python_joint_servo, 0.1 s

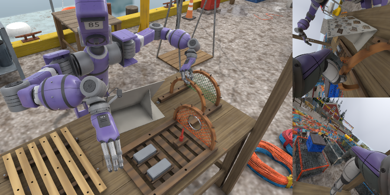R joints 139 49 -92 97 58 -80 64, 632 -243 385, 25 -10 -96, 93 -26 27, 96, tips 15 -12 123, 21 106 124, 4 106 125, -13 107 122. L joints 118 113 -92 104 135 -69 -120, 348 459 210, 55 0 -84, 1 100 0, 19, tips 15 -27 125, 24 -61 125, 7 -61 126, -10 -40 66. Torso joints 411. Base. Camera 1006 -425 962, -59 49 -64, 62 78 2
right.servo_j([2.432, 0.852, -1.605, 1.700, 1.014, -1.395, 1.122])
right.gripper.move(0.096)
right.move_thumb(0.015, -0.012, 0.123)
right.move_index(0.021, 0.106, 0.124)
right.move_middle(0.004, 0.106, 0.125)
right.move_ring(-0.013, 0.107, 0.122)
left.servo_j([2.062, 1.972, -1.612, 1.819, 2.348, -1.202, -2.098])
left.gripper.move(0.019)
left.move_thumb(0.015, -0.027, 0.125)
left.move_index(0.024, -0.061, 0.125)
left.move_middle(0.007, -0.061, 0.126)
left.move_ring(-0.010, -0.040, 0.066)
torso.move(0.411)
base.move(0.000, 0.000, 0.000)

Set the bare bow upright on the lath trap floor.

left.servo_j([2.062, 1.972, -1.609, 1.820, 2.348, -1.204, -2.096])
left.gripper.move(0.001)
left.move_thumb(0.016, -0.044, 0.120)
left.move_index(0.023, -0.057, 0.124)
left.move_middle(0.006, -0.054, 0.123)
left.move_ring(-0.010, -0.040, 0.063)
